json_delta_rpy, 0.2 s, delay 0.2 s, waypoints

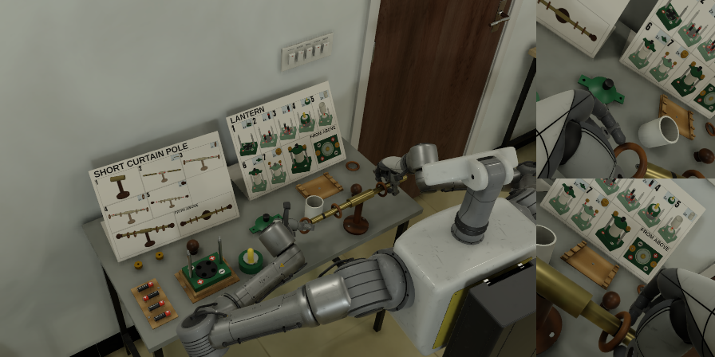R 553 -210 121, 0 0 -100, 100 9 0, 15, tips 16 29 122, 18 72 124, 7 47 80, -11 43 72. L 527 110 127, 8 -90 -42, -79 -32 52, 28, tips 14 -19 123, 17 -77 123, 7 -48 68, -11 -46 60. Base. Camera -489 763 1441, 65 -34 -68, -45 -89 1

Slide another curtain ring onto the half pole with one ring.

{"right": {"position": {"x": -0.4, "y": -0.9, "z": -0.9}, "rotation": {"roll": 0.8, "pitch": 0.2, "yaw": -0.3}, "thumb": {"thumb_x": -0.2, "thumb_y": -0.3, "thumb_z": 0.1}, "index": {"index_x": -0.2, "index_y": 0.1, "index_z": 0.0}, "middle": {"middle_x": 0.0, "middle_y": 0.2, "middle_z": 0.5}, "ring": {"ring_x": 0.0, "ring_y": -0.2, "ring_z": -0.7}}, "left": {"position": {"x": 0.6, "y": -0.3, "z": 0.3}, "rotation": {"roll": 0.6, "pitch": -0.4, "yaw": -0.5}, "grip": 0.12, "thumb": {"thumb_x": 0.0, "thumb_y": -10.6, "thumb_z": -2.0}, "index": {"index_x": 1.5, "index_y": 10.6, "index_z": -3.7}, "middle": {"middle_x": 0.0, "middle_y": 0.1, "middle_z": 0.4}, "ring": {"ring_x": 0.0, "ring_y": -0.1, "ring_z": 0.7}}, "base": {"forward": 0.2, "left": 0.5, "turn_left": 0.0}}
